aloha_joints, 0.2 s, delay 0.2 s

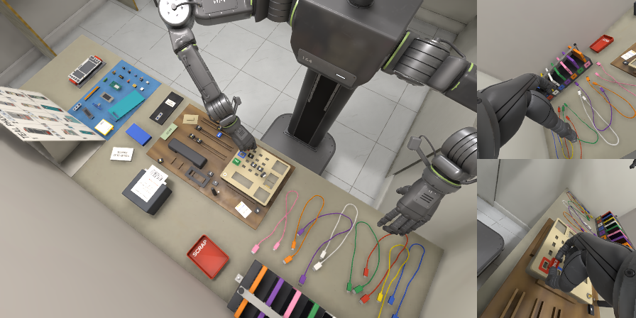R joints 95 50 -125 117 99 -27 -33, 399 -109 888, 0 -1 -100, 7 100 -1, 9, tips 15 23 91, 15 52 92, 6 38 54, -9 36 48, -18 35 44. L joints 133 89 -113 131 79 -77 43, 424 332 1130, 0 0 -100, -100 0 0, 81, tips 13 10 103, 18 -89 104, 3 -90 105, -11 -90 102, -24 -88 86. Torso joints 754. Base. Camera 711 111 1738, -28 -23 -93, -58 81 -3
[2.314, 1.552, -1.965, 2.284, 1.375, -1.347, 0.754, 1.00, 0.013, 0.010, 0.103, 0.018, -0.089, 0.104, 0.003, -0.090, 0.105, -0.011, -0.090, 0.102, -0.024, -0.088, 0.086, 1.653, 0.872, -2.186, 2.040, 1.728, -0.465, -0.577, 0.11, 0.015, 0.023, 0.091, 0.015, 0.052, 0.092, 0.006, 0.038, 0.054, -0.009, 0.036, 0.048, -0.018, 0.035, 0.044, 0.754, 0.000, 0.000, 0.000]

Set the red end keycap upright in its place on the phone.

[2.314, 1.552, -1.965, 2.284, 1.375, -1.347, 0.753, 1.00, 0.013, 0.010, 0.103, 0.018, -0.089, 0.104, 0.003, -0.090, 0.105, -0.011, -0.090, 0.102, -0.024, -0.088, 0.086, 1.612, 0.859, -2.146, 2.006, 1.831, -0.514, -0.749, 0.00, 0.015, 0.028, 0.089, 0.016, 0.048, 0.090, 0.006, 0.038, 0.054, -0.009, 0.036, 0.048, -0.018, 0.035, 0.044, 0.753, 0.000, 0.000, 0.000]
